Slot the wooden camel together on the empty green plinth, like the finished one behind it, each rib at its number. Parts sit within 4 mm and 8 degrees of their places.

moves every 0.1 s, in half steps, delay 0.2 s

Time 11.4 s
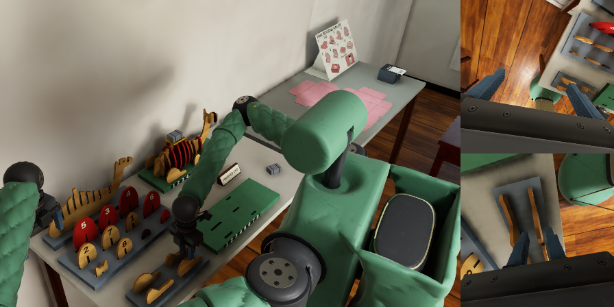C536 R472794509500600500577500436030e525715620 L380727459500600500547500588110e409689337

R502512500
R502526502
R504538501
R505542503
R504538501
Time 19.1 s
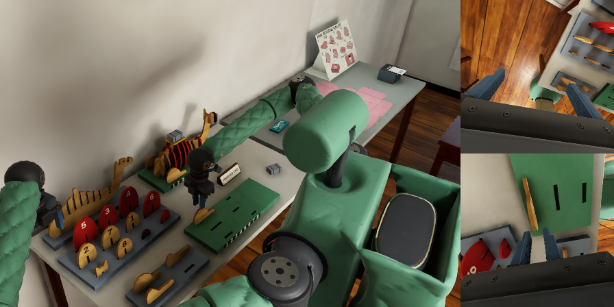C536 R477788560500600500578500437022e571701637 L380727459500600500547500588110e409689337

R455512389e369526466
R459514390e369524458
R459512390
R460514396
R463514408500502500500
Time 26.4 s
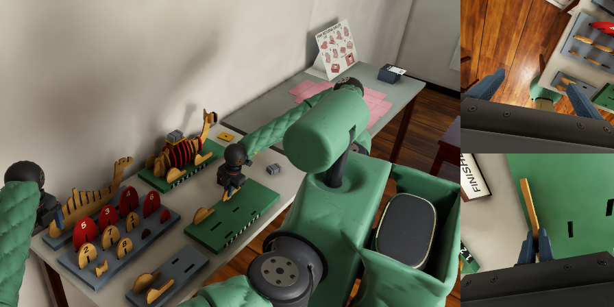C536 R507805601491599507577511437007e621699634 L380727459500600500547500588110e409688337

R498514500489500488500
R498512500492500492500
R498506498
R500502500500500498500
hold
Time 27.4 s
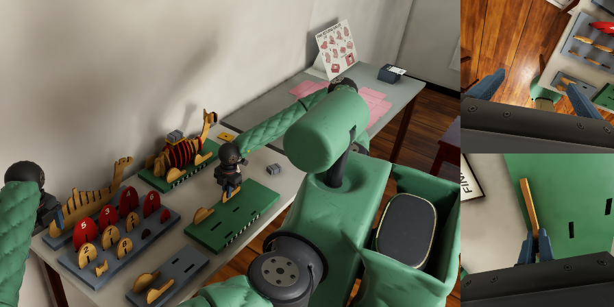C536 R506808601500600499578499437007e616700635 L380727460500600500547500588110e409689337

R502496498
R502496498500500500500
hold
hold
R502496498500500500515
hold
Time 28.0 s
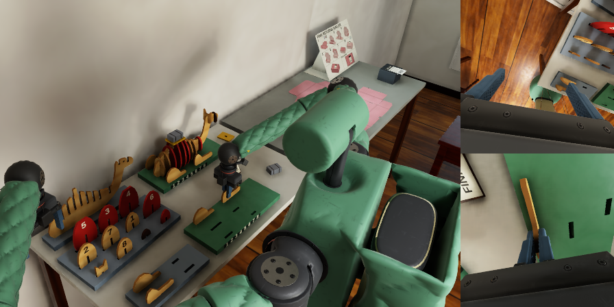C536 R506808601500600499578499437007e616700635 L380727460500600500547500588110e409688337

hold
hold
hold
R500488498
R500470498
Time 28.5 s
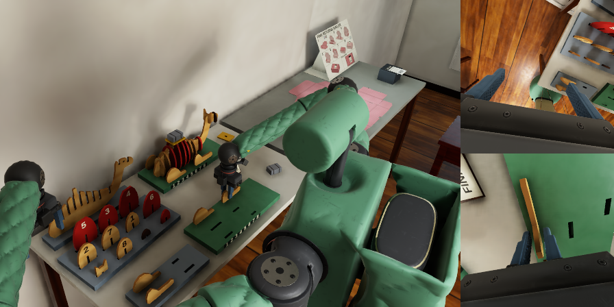C536 R506808601500600499578499437022e616700635 L380727459500600500547500588110e409688337

R500448500
R502430498
R489426480
R473432451
R454456424e422498516
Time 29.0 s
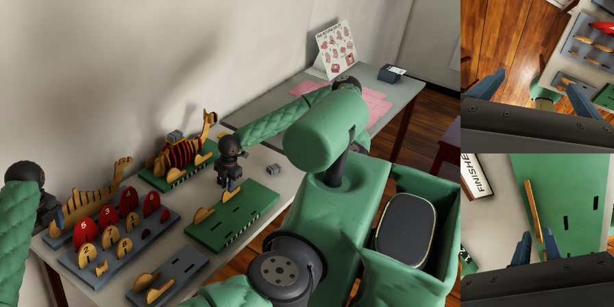C536 R505794600500600499578499437022e619697635 L381727459500600500547500588110e409688337

R442482405502500500508e389502519
R435498396
R434502390
R436500389e364518504
R436500389e360520497
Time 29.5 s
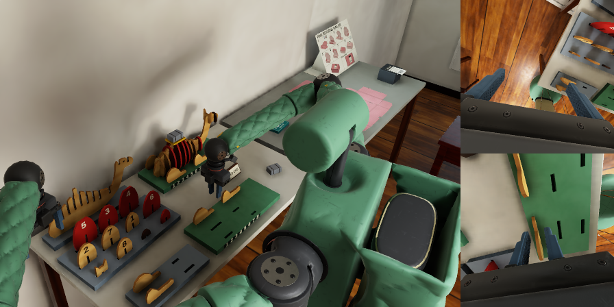C536 R490790577500600500578500437030e594699638 L380727460500600500547500588110e409688337

R437500395e360518489
R437502393e358520481
R435502392e359520474
R435500394e363524465
R437502395e368526458
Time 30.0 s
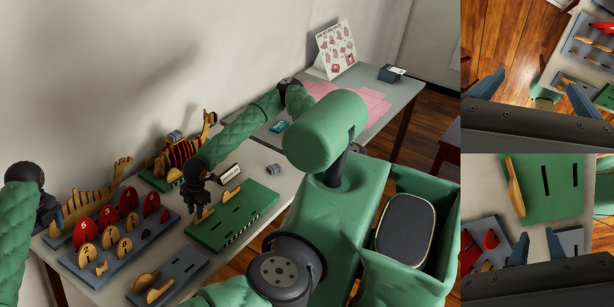C536 R475791551501600500578500437030e565702636 L380727459500600500547500588110e409688337

R437502393e368524450
R438502397498502502500e374522442
R437500393
R437500395
R437500393
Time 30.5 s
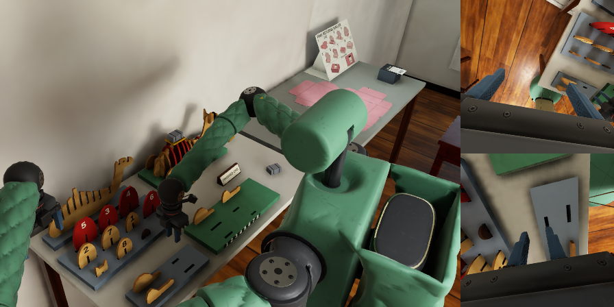C536 R455792520500600500577500436030e525708622 L380727459500600500547500588110e409688337

R440502397e392520420
R443502402
R454504422
R470508449
R486506474
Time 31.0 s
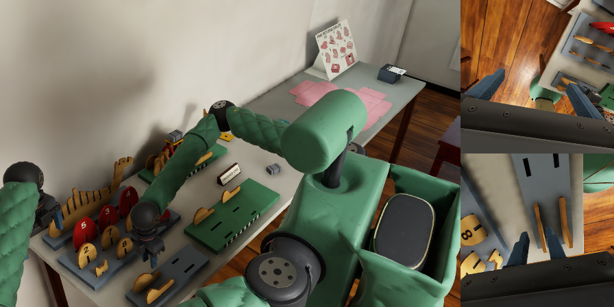C536 R440793496500600500577500436030e502712606 L380727459500600500547500588110e409688337

hold
R502498500
R502498502
hold
hold
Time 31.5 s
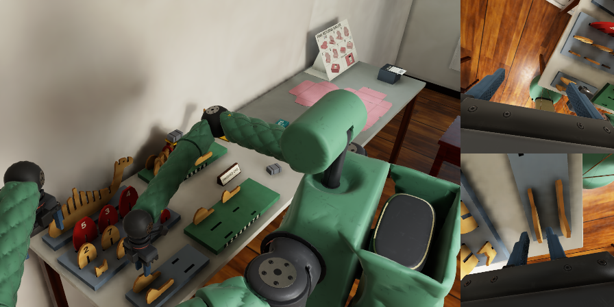C536 R437794491500600500577500436030e496715600 L380727459500600500547500588110e409688337

hold
R505498503
hold
hold
R502498502
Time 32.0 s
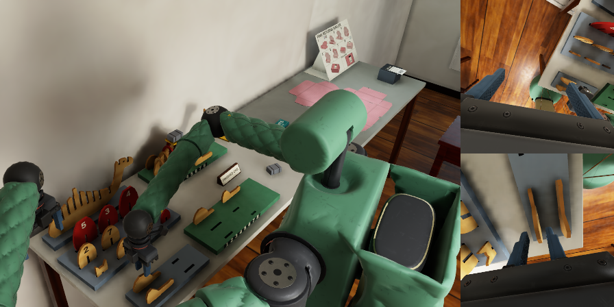C536 R437794491500600500577500436030e497715600 L380727459500600500547500588110e409688337

hold
R502500502
R502512500
R502526502
R502536502502500500500
R502540502
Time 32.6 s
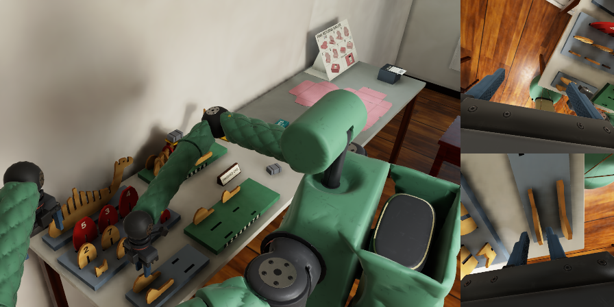C536 R437797491500600500577500436030e497716600 L380727459500600500547500588110e409688337

R502536500500500500500
R502530502500500500470
R502516502
hold
hold
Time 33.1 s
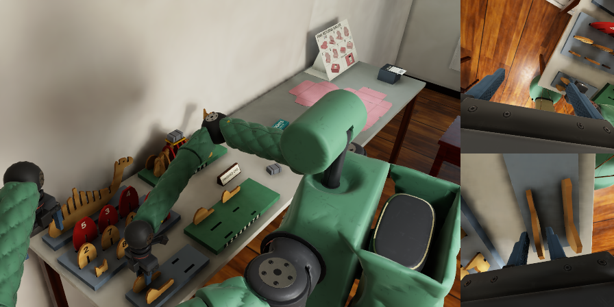C536 R437806491500600500577500436030e497721598 L380727459500600500547500588110e409688337

hold
hold
R502492502
R504476501
R507456503
R515438511e505468515
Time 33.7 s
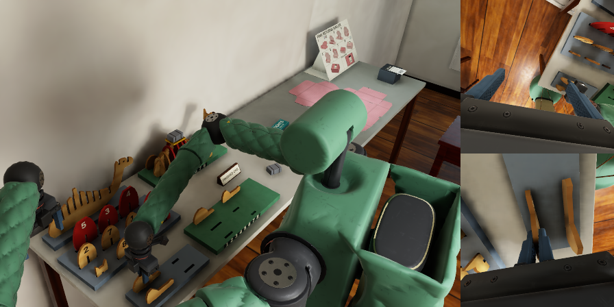C536 R437806491500600500577500436007e497720598 L380727459500600500547500588110e409688337

R532438525500500498500e521464530
R563458553498500498500e555474555
R593486577497500497500e586488573
R606500589497500497500e603496577
R604500587497500495500e608496572
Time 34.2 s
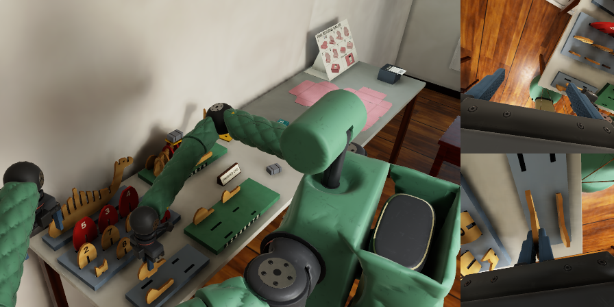C536 R447794499501600500577499436007e509713610 L380727459500600500548500588110e409688337

R604502587497500495500e616492568
R606502587497498495500e623490563
R606502587497498495500e630486559
R604502587497500495500e637488551
R604500589e645484545
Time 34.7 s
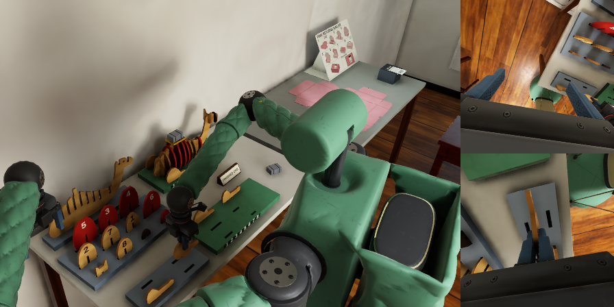C536 R473795522504600496578494437007e541710629 L380727459500600500547500588110e409688337

R604502587497500497500e647484534
R601506584497500495500e645482527
R593512577e635484517
R563522553
R533528527
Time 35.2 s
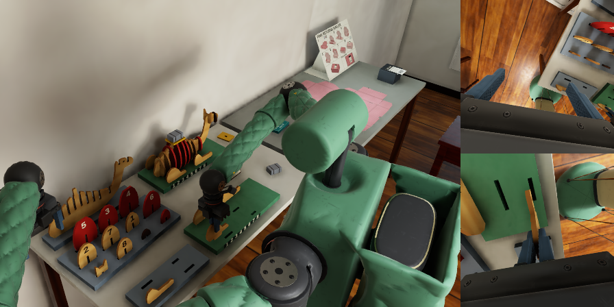C536 R500796545508599493577490437007e581705638 L380727459500600500547500588110e409688337

R512520510
hold
hold
hold
hold
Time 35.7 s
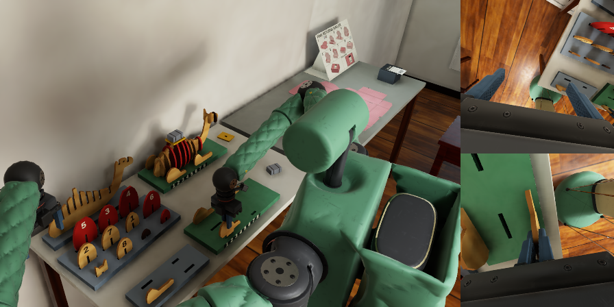C536 R507801551508599493577489437007e588706638 L380727459500600500547500588110e409688337

R502498500
hold
R500498498
hold
hold
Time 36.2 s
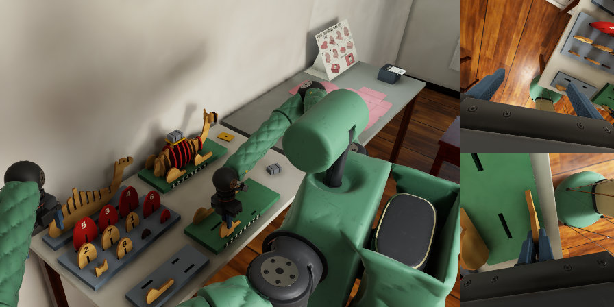C536 R507801550508599493577489437007e587706638 L380727459500600500547500588110e409688337

hold
R504506499
R502514500500498498500
R500512500
R498504502
R497500505
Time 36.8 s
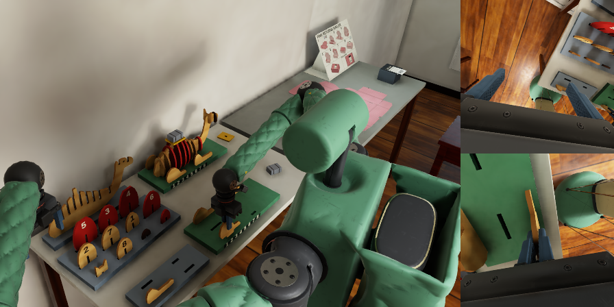C536 R507803550509599493578489438007e586707638 L380727459500600500547500588110e409688337

R495498505
R495500505502502502500
R495500503505500505500
R500504500508500508500
R503510497511500512500
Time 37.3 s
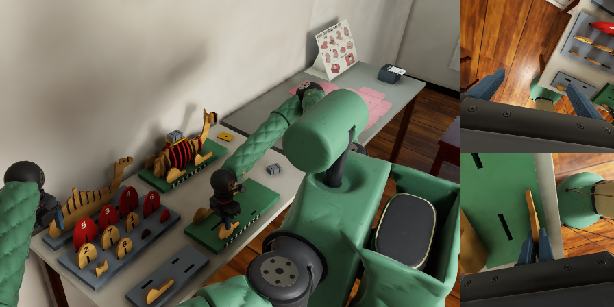C536 R506803551510599493577488437007e586707638 L380727459500600500547500588110e409688337

R505514497509500512500
R507512496507500511500
R505506497
hold
hold
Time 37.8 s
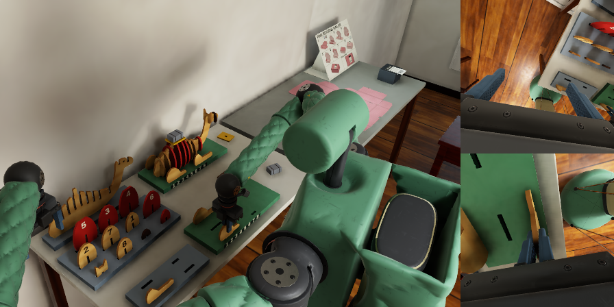C536 R507806550501600500578499437007e587709637 L380727459500600500547500588110e409689337

hold
R502500498500500500515
hold
hold
hold
R502486500
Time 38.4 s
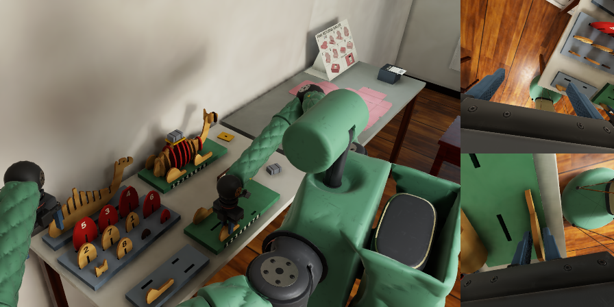C536 R507806550501600500578499437022e587709637 L380727459500600500547500588110e409688337

R502468500
R502444500e501472504
R502426500
R488424482
R467438454
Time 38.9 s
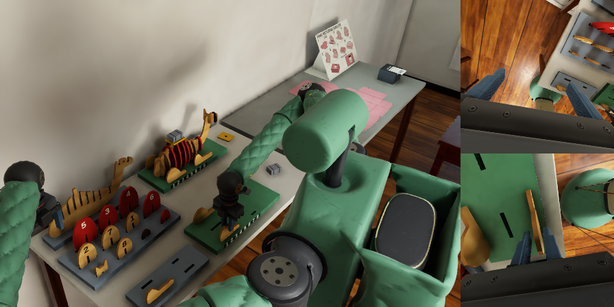C536 R507800550501600500578499437022e588707638 L380727459500600500547500588110e409688337

R443462429e373500492
R427488414e344516480
R417504404500500500508e331526468
R420510399e337530459
R422508401e345526449
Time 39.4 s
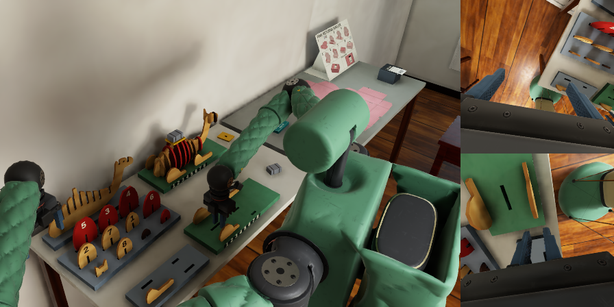C536 R494788535501600500578499437022e558706634 L380727459500600500547500588110e409689337

R425508402
R423508405
R423510403
R422510407498500502500e385524426
R421510405e390522420
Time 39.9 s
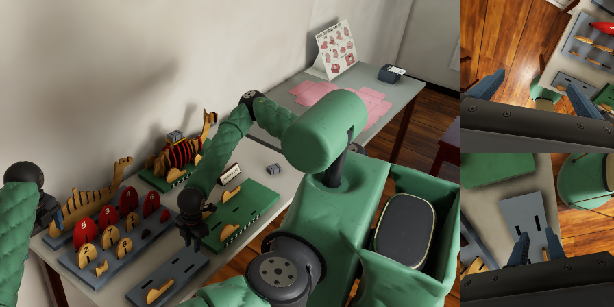C536 R474791511502600500578499437030e527712622 L380727459500600500547500588110e409688337

R421508405e397522417
R426510408e407524416
R440510425
R459512448
R477508472
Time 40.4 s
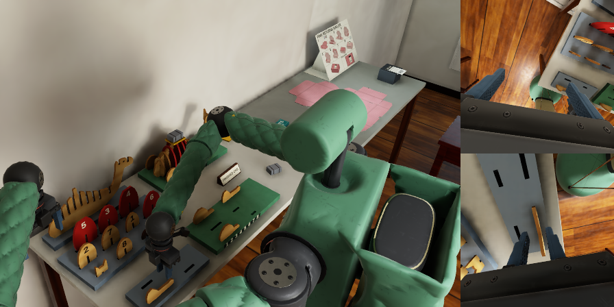C536 R451795484501600500578499437030e495718598 L380727459500600500547500588110e409688337

hold
hold
hold
hold
R502498500
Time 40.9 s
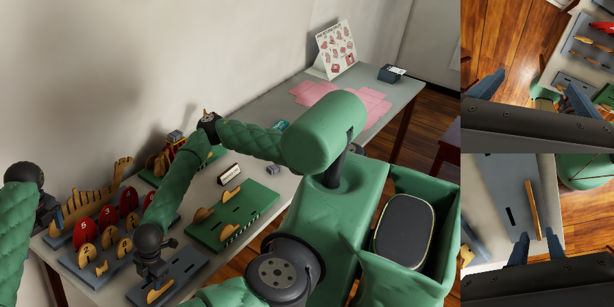C536 R447796479501600500578499437030e492720594 L380727459500600500547500588110e409688337

R502500500
R502512500
R502524502500502502500
R502536502
R502540502
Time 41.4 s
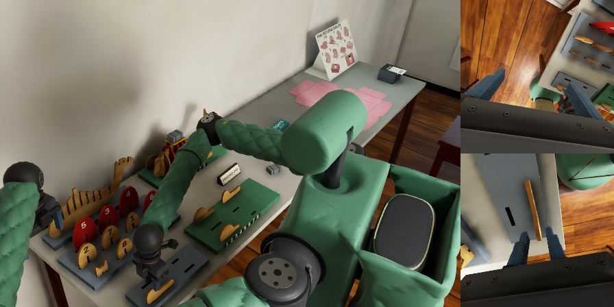C536 R447797479501600500578499437030e492720594 L380727459500600500547500588110e409688337

R502540502
R502532502500500500470
R502516500
hold
hold
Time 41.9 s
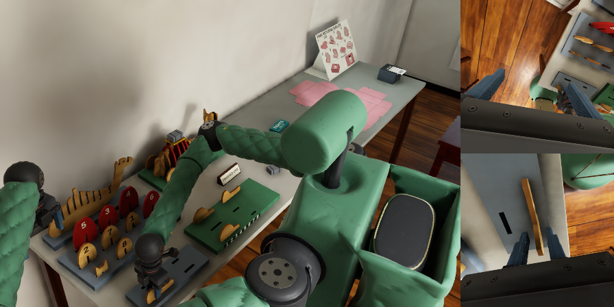C536 R447808479500600500577500436030e493727593 L380727459500600500547500588110e409688337

hold
hold
R502494502
R502480502
R505460503
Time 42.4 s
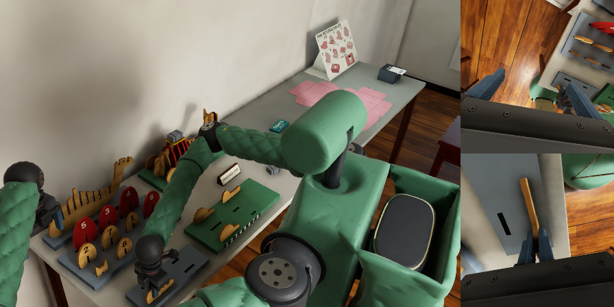C536 R446808479500600500577500436007e493727593 L380727459500600500547500588110e409688337

R513444511
R523438528e515460529
R541452563
R552470595
R553488617498500498500
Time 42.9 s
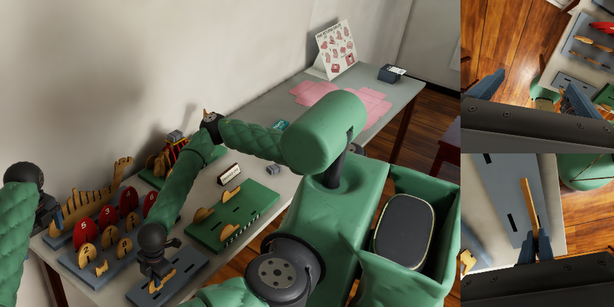C536 R451796485500600500577500436007e498718600 L380727459500600500548500588110e409688337

R546492621497500497500
R540494622e605474575
R541492620499500496500e608470568
R548492614e610474559
R558494614499500496500e622478559
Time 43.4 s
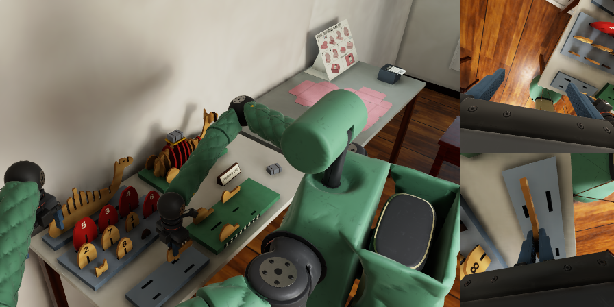C536 R462794517502600498577497436007e527712622 L380727459500600500547500588110e409688337

R571494605e624482550
R584494600498500498500e633480544
R594494590497500497500e635480537
R602494581e638480528
R605494573499500496500e635484519
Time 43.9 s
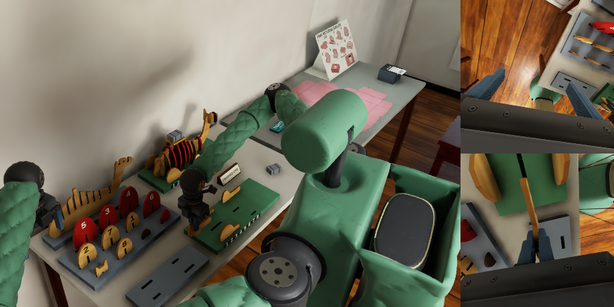C536 R482793544504600496577494436007e563706635 L380727459500600500548500588110e409688337

R606496570499500496500e642482513
R610496570497500497500e648484501
R610494570e652480492
R606498570499498496500e642482484
R603504573e638480477
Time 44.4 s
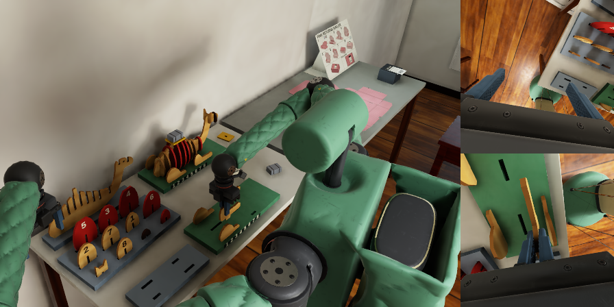C536 R509792563506600494577492437007e604700637 L380727459500600500547500588110e409688337

R590522572500500498500
R575536567
R547544543500500498500
R521540520
R505524505
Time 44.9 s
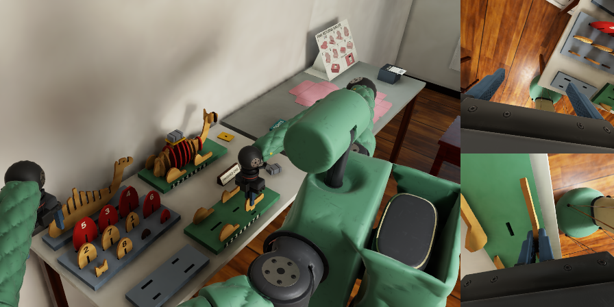C536 R531799580508599493577490437007e634697630 L381727459500600500547500588110e409689337

hold
hold
hold
hold
hold
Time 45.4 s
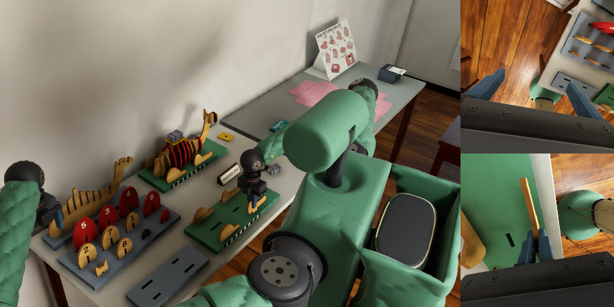C536 R532802581508599493577489437007e634698630 L380727460500600500548500588110e409689337

hold
R497498497
hold
hold
hold
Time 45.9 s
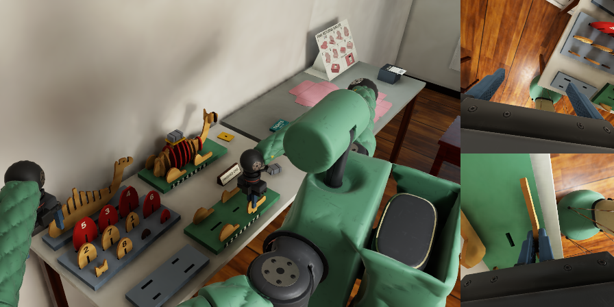C536 R531802581508599493577489437007e633698631 L380727460500600500547500588110e409689337

R502506498
R501516496
R499514496
R498504500
R497500503
R495500505
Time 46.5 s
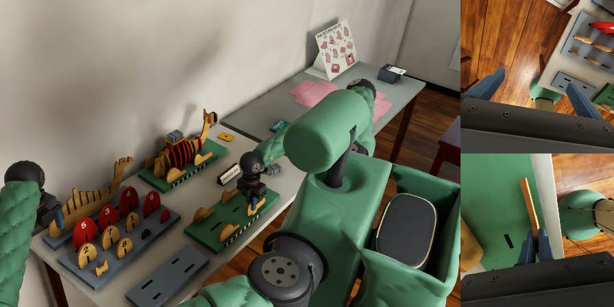C536 R531805580508599493577489437007e632699631 L380727460500600500547500588110e409689337

R495500503502498502500
R495500505505498505500
R498504502508500508500
R502510500509500512500
R503514497511500512500
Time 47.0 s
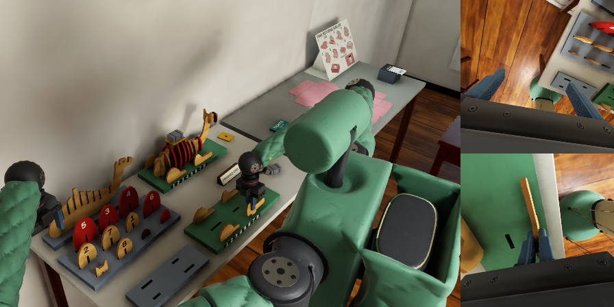C536 R530805581508599493577490437007e632699631 L380727459500600500548500588110e409689337

R505512495508500510500
R503506497504500507500
R502502498
hold
hold
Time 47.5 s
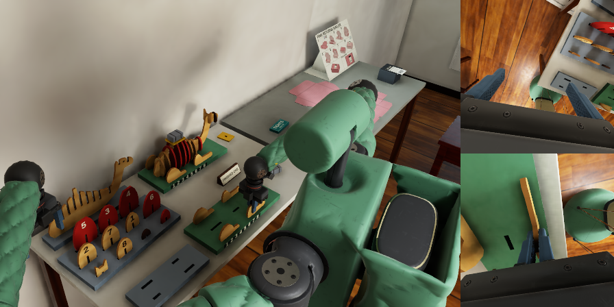C536 R531808580500600499578500437007e634699630 L380727460500600500547500588110e409689337

R502498498
hold
hold
hold
R502498498500500500515
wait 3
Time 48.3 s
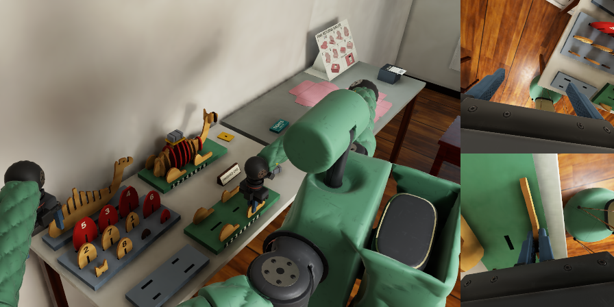C536 R531808580500600500578500437016e634699630 L380727459500600500547500588110e409689337

R500494498
R502480498
R502462498
R502440498
R500424498
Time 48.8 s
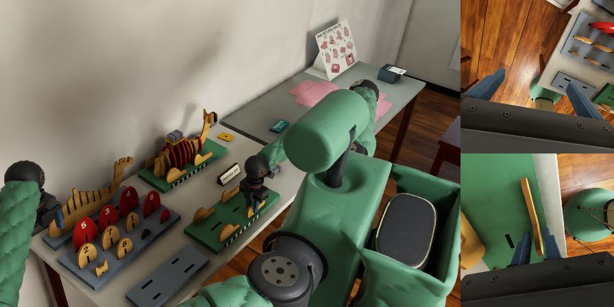C536 R531804580500600499578500437022e636698630 L380727460500600500547500588110e409689337

R470420496
R433428495
R400448492
R377466493500500500508e357510538
R371478490e348506534
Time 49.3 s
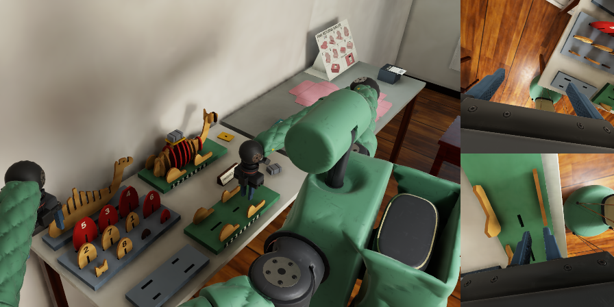C536 R519787580500600500578500437022e628697632 L381727459500600500547500588110e409689337

R373478490e352502525
R374476487e354506517
R375478489e354504508
R375480491e359500501
R371478490
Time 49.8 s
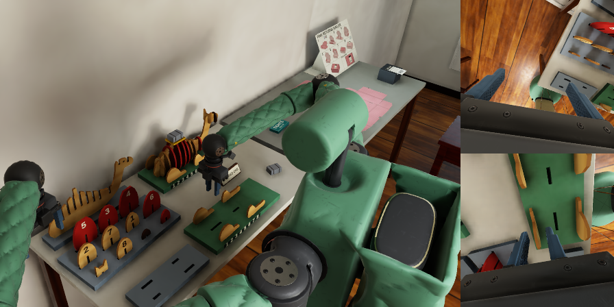C536 R485782578500600499578499437030e593698638 L380727460500600500548500588110e409689337

R373478492
R373480492
R373478492
R373478492e370498470
R377478491e380494468
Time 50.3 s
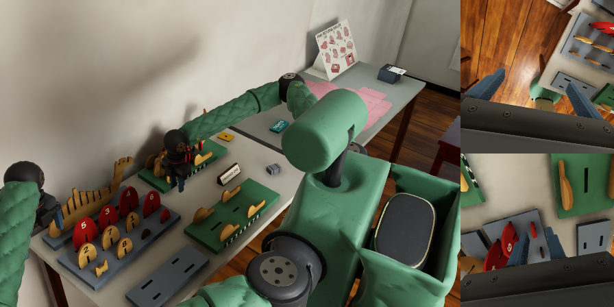C536 R451777576500600499578499437030e560698635 L380727459500600500547500588110e409688337

R375478491
R374480494
R372478494
R374478494
R375480493
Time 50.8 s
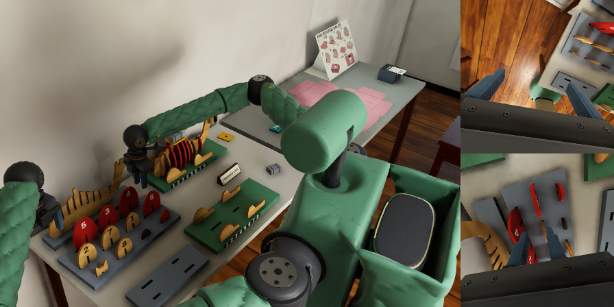C536 R417772574501600499578499437030e531696626 L380727459500600500547500588110e409689337

R374480494502500502500e381500428
R374478494e384498422
R380478494
R387482497
R411492497
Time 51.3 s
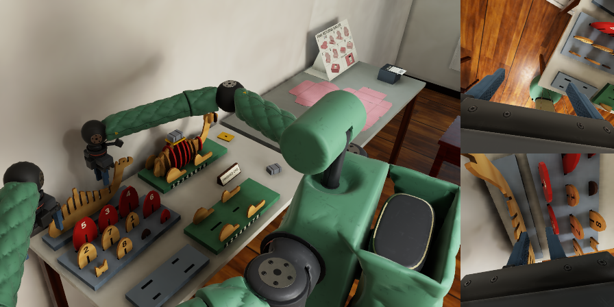C536 R383767571501600500578499437030e504695609 L380727459500600500547500588110e409689337

R440500499
R474502504
hold
R503496503
hold
